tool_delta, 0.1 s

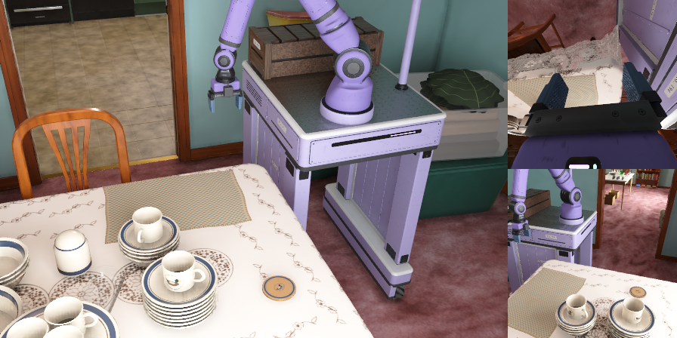R -85 945 1870, -1 100 -1, 95 1 33, 90. Camera 1133, 1 55 84, 100 -2 0

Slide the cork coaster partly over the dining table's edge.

R462494505505499496496
